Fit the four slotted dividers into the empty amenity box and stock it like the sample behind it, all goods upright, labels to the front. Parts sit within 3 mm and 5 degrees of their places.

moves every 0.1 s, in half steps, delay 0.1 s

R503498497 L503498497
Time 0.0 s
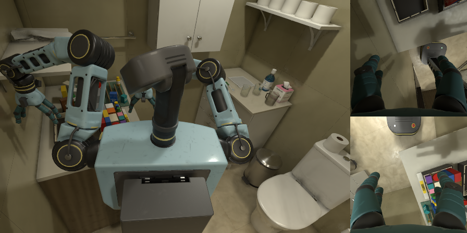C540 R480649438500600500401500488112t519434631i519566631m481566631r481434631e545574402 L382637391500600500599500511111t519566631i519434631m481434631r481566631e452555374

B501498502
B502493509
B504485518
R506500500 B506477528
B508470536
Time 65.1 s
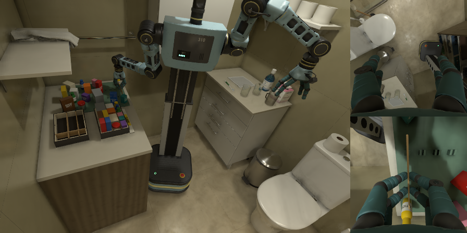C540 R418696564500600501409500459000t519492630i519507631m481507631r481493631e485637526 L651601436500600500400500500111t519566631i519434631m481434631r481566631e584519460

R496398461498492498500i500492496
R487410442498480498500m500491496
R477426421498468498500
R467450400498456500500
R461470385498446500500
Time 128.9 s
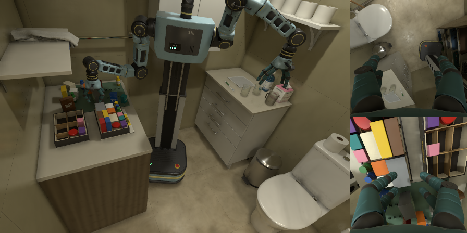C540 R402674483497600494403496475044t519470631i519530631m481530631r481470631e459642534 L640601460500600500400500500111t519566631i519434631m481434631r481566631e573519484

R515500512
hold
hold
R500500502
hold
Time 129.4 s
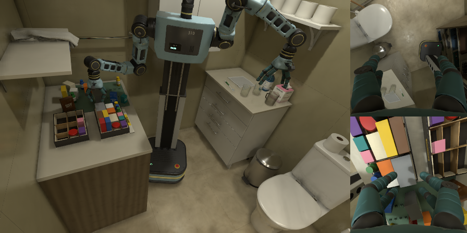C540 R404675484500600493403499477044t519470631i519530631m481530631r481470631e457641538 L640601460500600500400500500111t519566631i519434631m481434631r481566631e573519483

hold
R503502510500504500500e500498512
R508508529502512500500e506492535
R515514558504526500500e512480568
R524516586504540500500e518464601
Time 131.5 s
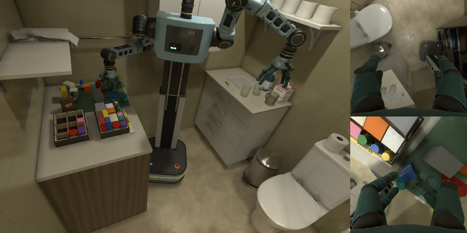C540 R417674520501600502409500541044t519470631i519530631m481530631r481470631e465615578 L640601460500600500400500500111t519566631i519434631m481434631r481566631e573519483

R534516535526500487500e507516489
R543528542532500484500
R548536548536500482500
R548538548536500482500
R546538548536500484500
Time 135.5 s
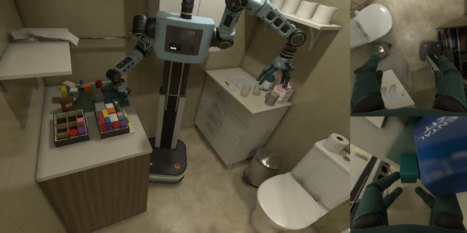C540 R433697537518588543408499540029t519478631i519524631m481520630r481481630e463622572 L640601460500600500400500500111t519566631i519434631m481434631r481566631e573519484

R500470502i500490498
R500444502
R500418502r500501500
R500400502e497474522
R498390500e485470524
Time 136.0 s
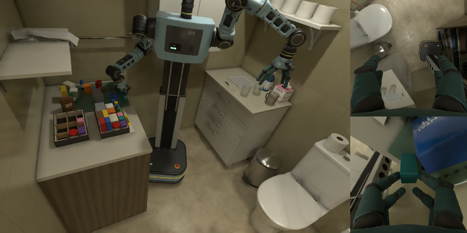C540 R433687537518588543408499539028t519479631i519523631m481516629r481486629e464619575 L640601460500600500400500500111t519566631i519434631m481434631r481566631e572519483

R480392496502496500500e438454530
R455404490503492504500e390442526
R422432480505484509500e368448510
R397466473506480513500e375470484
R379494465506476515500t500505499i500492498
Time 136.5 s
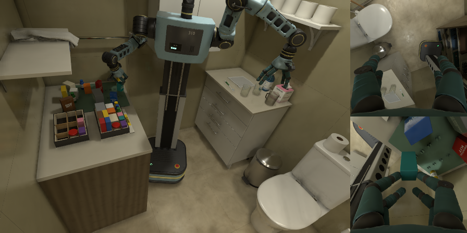C540 R425667534512588545406495534021t519481630i519519630m481516629r481486629e444609579 L640601460500600500400500500111t519566631i519434631m481434631r481566631e573519483

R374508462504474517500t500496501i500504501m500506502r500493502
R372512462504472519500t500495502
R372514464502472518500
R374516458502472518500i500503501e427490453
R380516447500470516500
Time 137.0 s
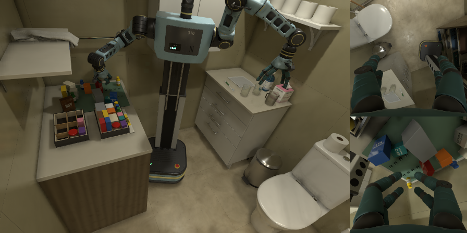C540 R397669526493587549403483515025t519479631i519520631m481521631r481480631e426609569 L640601460500600500400500500111t519566631i519434631m481434631r481566631e573519484

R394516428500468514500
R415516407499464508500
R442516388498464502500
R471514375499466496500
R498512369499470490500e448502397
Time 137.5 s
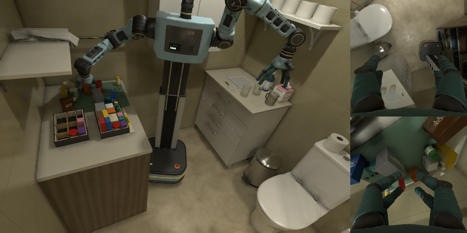C540 R378672510477586546403477494026t519479631i519521631m481521631r481479631e415609556 L639601460500600500400500500111t519566631i519434631m481434631r481566631e573519484

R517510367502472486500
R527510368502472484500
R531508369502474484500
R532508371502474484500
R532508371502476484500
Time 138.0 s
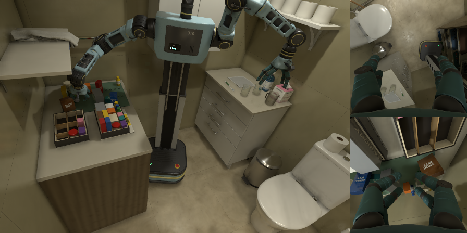C540 R380675479476587543405488472026t519479631i519521631m481521631r481479631e406611526 L640601460500600500400500500111t519566631i519434631m481434631r481566631e572519484

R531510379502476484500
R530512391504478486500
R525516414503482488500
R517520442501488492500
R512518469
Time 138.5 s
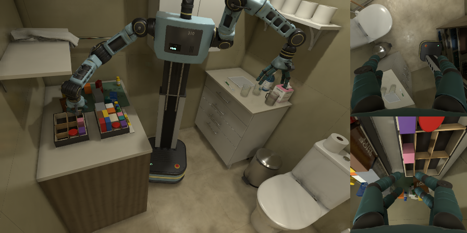C540 R386678455479588543410499457026t519479631i519521631m481521631r481479631e412615505 L640601460500600500400500500111t519566631i519434631m481434631r481566631e572519484

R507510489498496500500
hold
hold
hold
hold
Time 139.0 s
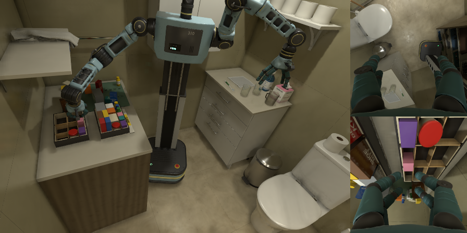C540 R387680453479588542411500455026t519479631i519521631m481521631r481479631e413616503 L640601460500600500400500500111t519566631i519434631m481434631r481566631e572519484

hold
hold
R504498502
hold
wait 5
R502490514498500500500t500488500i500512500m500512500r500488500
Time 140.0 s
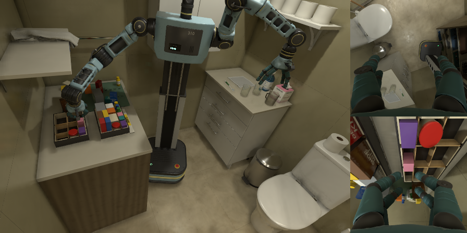C540 R387680453479588542411500455026t519479631i519521631m481521631r481479631e413616503 L640601460500600500400500500111t519566631i519434631m481434631r481566631e572519484

R502484529496500498500
R505484557491498495500
R506490583487498492500m500505500
R507496604485496492500
R508498612483496490500r500499500
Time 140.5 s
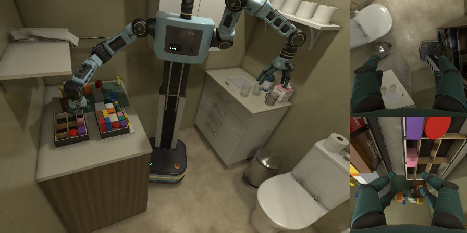C540 R388679460480591538411500454049t519467631i519532631m481532631r481468631e409614514 L640601460500600500400500500111t519566631i519434631m481434631r481566631e572519484

R510500614483496490500
R510500614483496490500
R510502614485496490500
R508500616485496490500e554498630
R508502616485496490500e581516625
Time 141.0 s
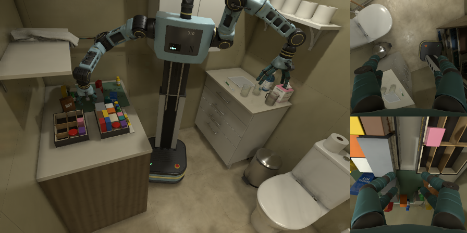C540 R390679486487596523413500451050t519467631i519533631m481533631r481467631e410608549 L640601460500600500400500500111t519566631i519434631m481434631r481566631e573519484

R505502618483496490500e606530616
R506502616483496492500e624540600
R508504616485498492500e633540581
R510504614485498490500e631534563
R510506612485496490500e621524545
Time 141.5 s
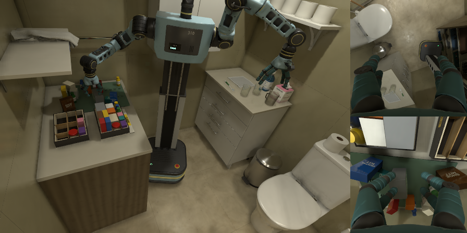C540 R390679508493599511414500449050t519467631i519533631m481533631r481467631e430613568 L640601460500600500400500500111t519566631i519434631m481434631r481566631e572519483

R510506600487496492500e603516531
R508504584489496495500e581514516
R506504561493498495500e556512507
R503502543e536510501
R501502524498500498500
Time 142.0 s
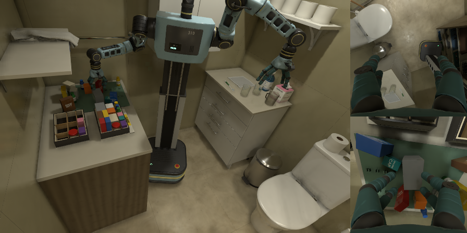C540 R392680529499600500416499446050t519467631i519533631m481533631r481467631e453617575 L640601460500600500400500500111t519566631i519434631m481434631r481566631e572519483

hold
hold
R502500500
hold
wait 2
R500500500
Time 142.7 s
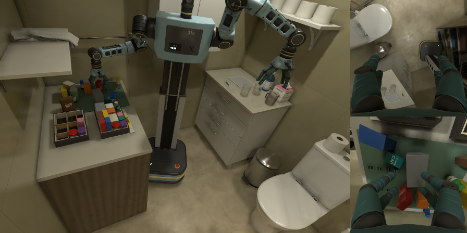C540 R392680530500600500416500446050t519467631i519533631m481533631r481467631e454618575 L640601460500600500400500500111t519566631i519434631m481434631r481566631e573519483

hold
R500502500
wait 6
R503498492500510500500t500505500i500495500m500495500r500505500e508516487
R508496485500522500500e511526479
R514496469500542500500t500505500
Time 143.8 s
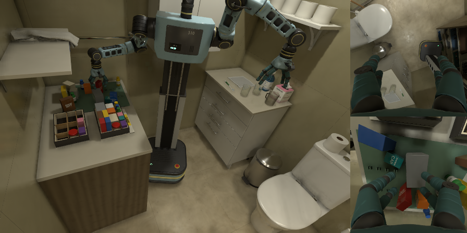C540 R392681530500600500414500449046t519469631i519531631m481531631r481469631e455620574 L640601460500600500400500500111t519566631i519434631m481434631r481566631e573519483

R517494458500556500500t500504499i500494499m500494499r500505499
R521494448500570500500t500501500i500499500m500499500r500501500
R523492444500576500500
R523492442500578500500
R523492442500580500500
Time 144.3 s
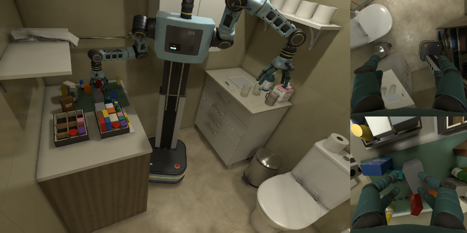C540 R396679520500600500400500492039t519472631i519527631m481527631r481473631e458629565 L640601460500600500400500500111t519566631i519434631m481434631r481566631e572519484

R523494444500578500500
R523494446500576500500
R520494452498566500500
R517494460498556500500
R514496471500542500500
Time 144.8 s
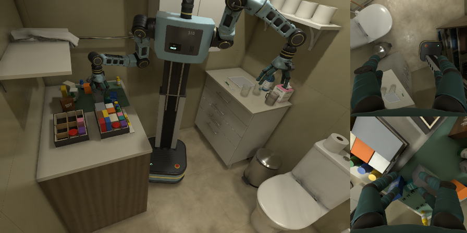C540 R401678508500600500411500546039t519472631i519527631m481528631r481473631e462636552 L640601460500600500400500500111t519566631i519434631m481434631r481566631e572519484

R508496483500528500500
R505498493500516500500
hold
hold
hold
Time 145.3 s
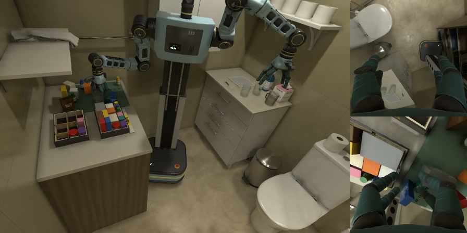C540 R403678505500600500421500561039t519472631i519527631m481528631r481473631e463638549 L640601460500600500400500500111t519566631i519434631m481434631r481566631e572519484

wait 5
B501502497
B504508490
R500498502 B509516478
B514525465
B518533454
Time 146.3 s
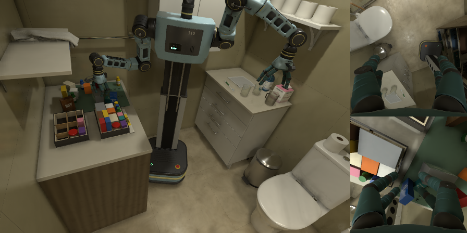C540 R404678507500600499422501563039t519472631i519527631m481528631r481473631e466638549 L639600456500600500400500503111t519566631i519434631m481434631r481566631e574519480

B523540444
B527545436
B530550429
B532554424
B534556420
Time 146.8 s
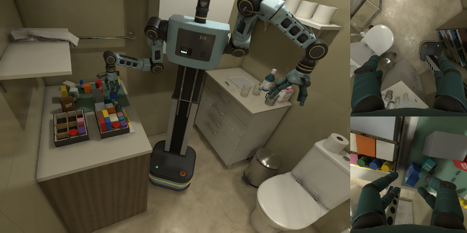C540 R423677520500600499439500579039t519472631i519527631m481528631r481473631e496638546 L640601415500600500403500526111t519566631i519434631m481434631r481566631e582519452

B535557418
B534556418
B533555421
B531552426
B529548432
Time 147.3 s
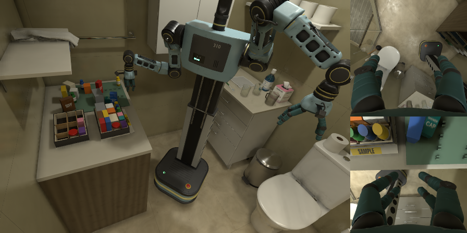C540 R447677530500600500462500593039t519472631i519527631m481528631r481473631e521638537 L629601371500600500413500550111t519566631i519434631m481434631r481566631e582519426

B526543439
B522537448
B517530458
B511521470
R500502507 B506513482
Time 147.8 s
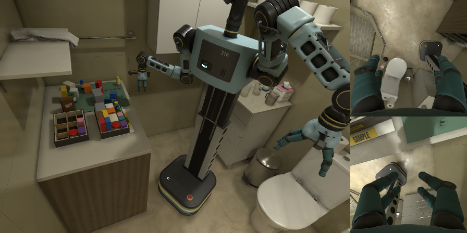C540 R467677532500600500483500599039t519472631i519527631m481528631r481473631e542638523 L610602337500600501427500568111t519566631i519434631m481434631r481566631e577519400

hold
hold
hold
hold
hold
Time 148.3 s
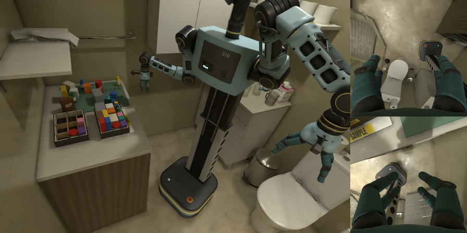C540 R469678533500600500485500599039t519472631i519527631m481528631r481473631e543638522 L608601336500600500428500569111t519566631i519434631m481434631r481566631e577519399

hold
hold
hold
hold
hold
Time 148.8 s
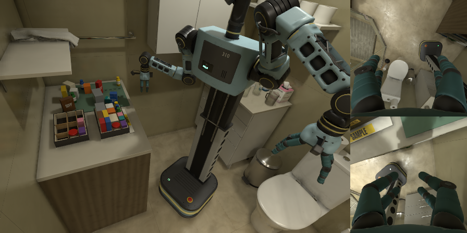C540 R469677533500600500485500599039t519472631i519527631m481528631r481473631e543638522 L608601335500600500428500569111t519566631i519434631m481434631r481566631e577519399

hold
hold
R490490497
R476484495
R444484489
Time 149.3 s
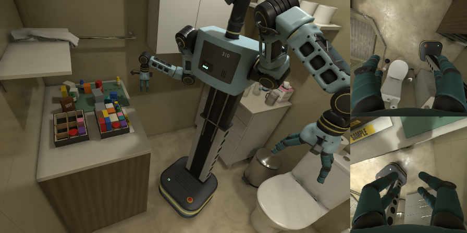C540 R468676532500600500485500599039t519472631i519527631m481528631r481473631e542638522 L609601335500600500428500569111t519566631i519434631m481434631r481566631e577519399

R418490484
R394496479
R384498475500502500500
R380498473
R380498473
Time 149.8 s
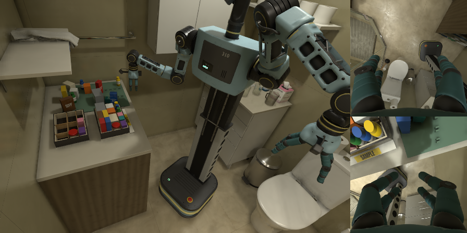C540 R446675528501600500486501599039t519472631i519527631m481528631r481473631e519640522 L608601335500600500428500569111t519566631i519434631m481434631r481566631e577519399

R384498475
R386498475
R400502477501502504500
R417506483
R443512488
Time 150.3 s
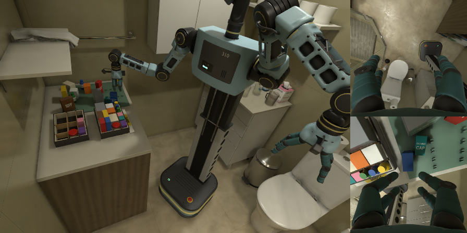C540 R422676522501600500487500599039t519472631i519527631m481528631r481473631e498634519 L608601335500600500428500569111t519566631i519434631m481434631r481566631e577519399

R467514492
R486512495
hold
R502500499500500500500
R503498500
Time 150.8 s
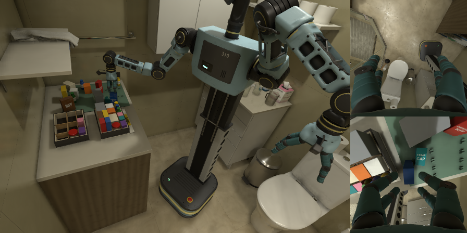C540 R418678521500600500487500599039t519472631i519527631m481528631r481473631e494633518 L608601335500600500428500569111t519566631i519434631m481434631r481566631e577519399

hold
hold
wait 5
R503498498
hold
hold
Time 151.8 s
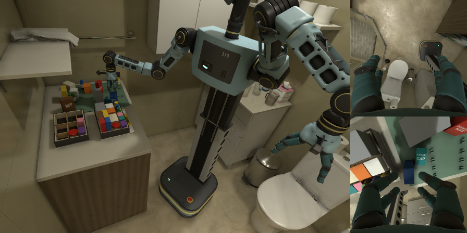C540 R418678521500600500487500599039t519472631i519527631m481528631r481473631e494633518 L608601335500600500428500569111t519566631i519434631m481434631r481566631e577519399

hold
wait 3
R501510502500496500500
R500524503498492501500
R500540503
R501546504501496502500
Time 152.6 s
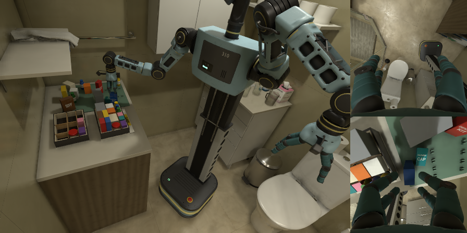C540 R418681521500600500484500599039t519472631i519527631m481528631r481473631e494633518 L608601335500600500428500569111t519566631i519434631m481434631r481566631e577519399

R502542503501498502500
R503532500
R503518500
hold
R503500500
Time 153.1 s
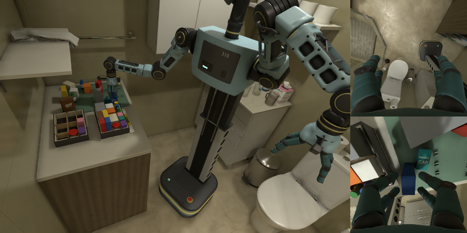C540 R417688522500600500483500599039t519472631i519527631m481528631r481473631e494633518 L608601335500600500428500569111t519566631i519434631m481434631r481566631e577519399

hold
hold
Rt500505500i500495500m500495500r500505500
hold
Rt500505500i500495500
Rt500505500i500495500m500495500r500505500
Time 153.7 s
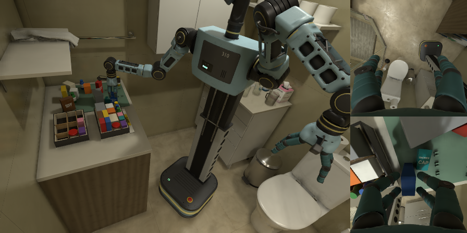C540 R417689522499600500483500599030t519477631i519523631m481523631r481477631e494633518 L608601335500600500428500569111t519566631i519434631m481434631r481566631e577519399

Rt500505500i500495500m500496500r500504500
Rt500505500i500495500m500496500r500504500
Rt500501500i500499500m500499500r500501500
Rt500504499i500494498m500495499r500505499
Rt500506497i500489496m500490497r500509497
hold
R506494501i500490497
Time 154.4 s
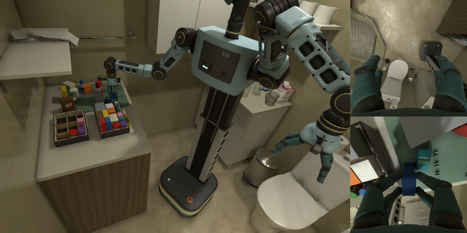C540 R417689522500600500483500599024t519480631i519520631m481520631r481480631e494633518 L608601335500600500428500569111t519566631i519434631m481434631r481566631e577519399

R512484503500498500500i500491497m500492497
R529480508500496500500t500506499e522508516
R548484517500494500500
R561492521500492500500
R564498522500490500500
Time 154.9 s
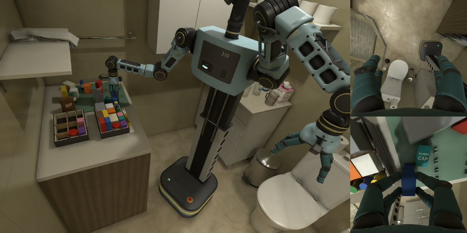C540 R422686523499600500481500598023t519480631i519520631m481520631r481480631e501635521 L608601335500600500428500569111t519566631i519434631m481434631r481566631e577519399

R554504519500492500500
R536514511
R516516505
hold
hold
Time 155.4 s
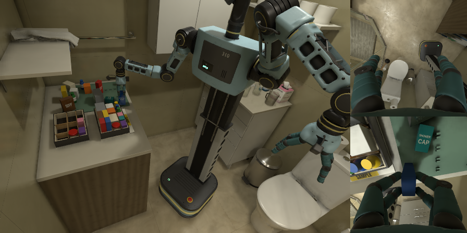C540 R431688526499600500476500597023t519480631i519520631m481520631r481480631e508637522 L608601335500600500428500569111t519566631i519434631m481434631r481566631e577519399

hold
hold
R504500502t500504498i500493498m500494498r500506498
Rt500501500i500498500m500498500r500502500
R503500500t500499500i500501500m500501500r500499500
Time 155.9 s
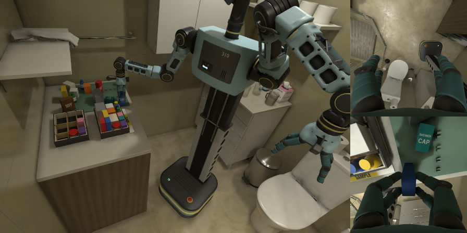C540 R431688526499600500477500597024t519480631i519520631m481520631r481480631e508637522 L608601335500600500428500569111t519566631i519434631m481434631r481566631e577519399

R502496499t500497500i500503500m500503500r500497500
R502490499t500495500i500505500m500505500r500495500
R503482500t500487500i500512500m500513500r500488500
R501470502t500490500i500510500m500510500r500490500
R497460502
